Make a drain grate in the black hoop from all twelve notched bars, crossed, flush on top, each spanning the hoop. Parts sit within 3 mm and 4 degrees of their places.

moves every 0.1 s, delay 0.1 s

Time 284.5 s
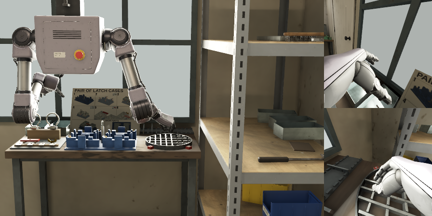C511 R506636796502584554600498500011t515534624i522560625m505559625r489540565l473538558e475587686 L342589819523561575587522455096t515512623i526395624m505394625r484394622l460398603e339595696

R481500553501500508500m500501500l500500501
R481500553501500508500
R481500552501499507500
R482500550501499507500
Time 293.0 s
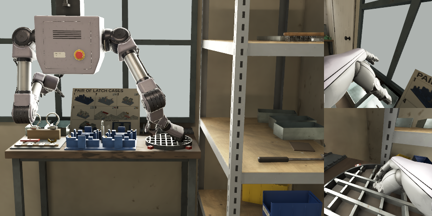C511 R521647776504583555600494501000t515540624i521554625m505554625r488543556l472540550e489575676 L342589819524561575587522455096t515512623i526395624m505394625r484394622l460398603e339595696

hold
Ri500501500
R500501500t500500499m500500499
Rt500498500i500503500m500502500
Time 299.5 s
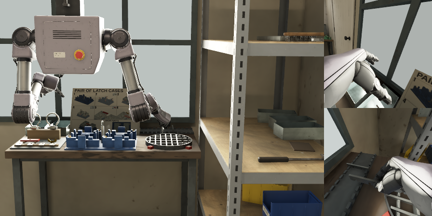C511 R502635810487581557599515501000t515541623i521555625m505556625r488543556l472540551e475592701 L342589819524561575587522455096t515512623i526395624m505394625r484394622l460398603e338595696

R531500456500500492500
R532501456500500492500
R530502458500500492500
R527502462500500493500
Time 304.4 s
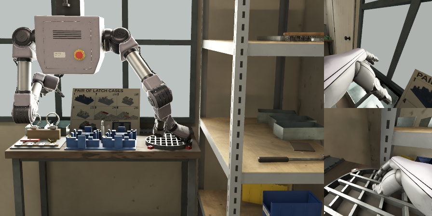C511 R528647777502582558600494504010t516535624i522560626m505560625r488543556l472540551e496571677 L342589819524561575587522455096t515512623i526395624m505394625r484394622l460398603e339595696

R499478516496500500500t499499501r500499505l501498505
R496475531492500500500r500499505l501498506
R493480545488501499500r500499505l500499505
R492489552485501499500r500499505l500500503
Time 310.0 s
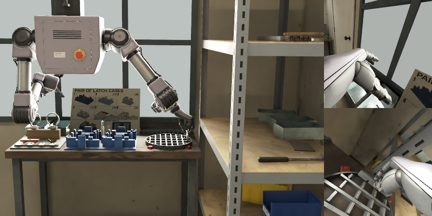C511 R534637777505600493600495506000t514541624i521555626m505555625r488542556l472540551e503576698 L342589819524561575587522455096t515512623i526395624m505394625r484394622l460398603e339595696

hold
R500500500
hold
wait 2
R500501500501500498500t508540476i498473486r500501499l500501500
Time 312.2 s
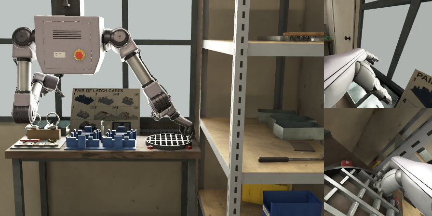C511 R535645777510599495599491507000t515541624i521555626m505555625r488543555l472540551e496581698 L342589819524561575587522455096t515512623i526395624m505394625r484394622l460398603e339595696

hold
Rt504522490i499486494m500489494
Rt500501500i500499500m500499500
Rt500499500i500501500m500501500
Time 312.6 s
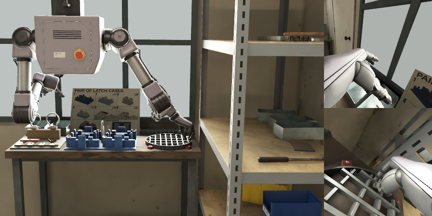C511 R535646777510599495599490507000t515540624i521556626m505555625r488543555l472540551e495581698 L342589819524561575587522455096t515512623i526395624m505394625r484394622l460398603e339595696

hold
Rt500501500i500501500m500502500
Rt500500499m500502500
Rt500497499i500504499m500506500
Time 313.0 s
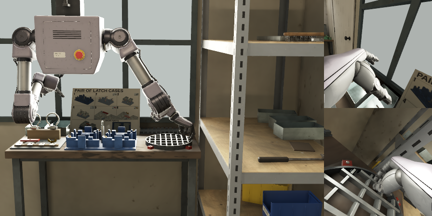C511 R535646777510599495599490507004t515538625i521558626m505555625r488543555l472540551e495581698 L342589819524561575587522455096t515512623i526395624m505394625r484394622l460398603e339595696

Rm500507500
Ri500503500m500507501
Rm500507502
R501500500
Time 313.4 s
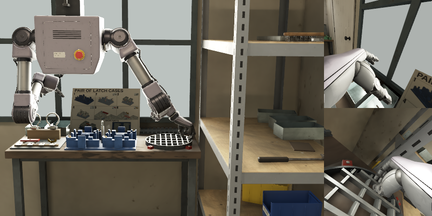C511 R535646777510599495599490507010t514535624i522561626m505558623r488543555l472540551e495581698 L342589819524561575587522455096t515512623i526395624m505394625r484394622l460398603e339595696

R501498500
R501493500m500507503
R501486500
R497475502502500500500t500495501i500504500m500507501r500498504l500498504
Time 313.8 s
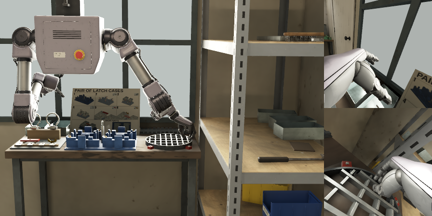C511 R535644777510599495599490507013t515535623i522561626m505564626r488543555l472540551e496581697 L342589819524561575587522455096t515512623i526395624m505394625r484394622l460398603e339595696

R489463505505500501500t500491501i501507499m500505499r500497506l501497505
R481458507508500502500t500490501i501508499m500504499r500498507l501498506
R475459509510500503500r500499506l500499504
R474464510510500503500l500500503
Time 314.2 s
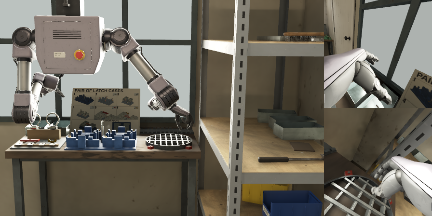C511 R529628780508600504599491506028t514526625i522568625m505570625r489540562l473538557e504574694 L342589819524561575587522455096t515512623i526395624m505394625r484394622l460398603e339595696

R477471509509500503500r500500503
R482479507507500502500l500500501
R488487504504500501500r500500501
R494493502502500501500
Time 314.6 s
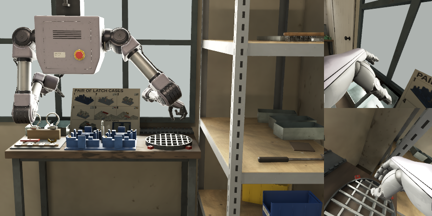C511 R520617784505598516600494505031t514524625i523570625m505570625r489540566l473538559e507570693 L342589819524561575587522455096t515512623i526395624m505394625r484394622l460398603e339595696

R498497501
hold
hold
hold
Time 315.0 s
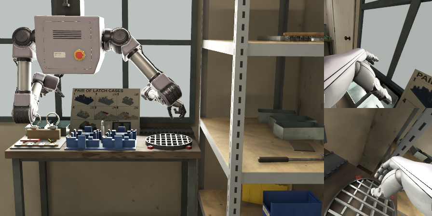C511 R519616784505598517600494505031t514524625i523570625m505570625r489540566l473537559e507570693 L342589819524561575587522455096t515512623i526395624m505394625r484394622l460398603e339595696

hold
hold
hold
hold
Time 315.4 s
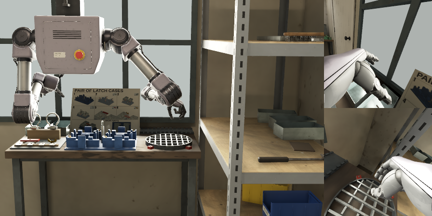C511 R519616784505598517600494505031t514524625i523570625m505570625r489540566l473537559e507570693 L342589819524561575587522455096t515512623i526395624m505394625r484394622l460398603e339595696

hold
hold
hold
hold
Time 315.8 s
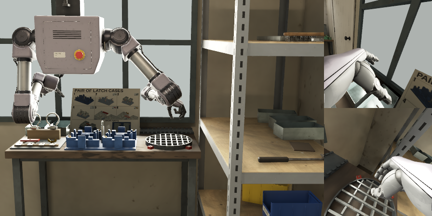C511 R519616784505598517600494505031t514524625i523570625m505570625r489540566l473537559e507570693 L342589819524561575587522455096t515512623i526395624m505394625r484394622l460398603e339595696

done
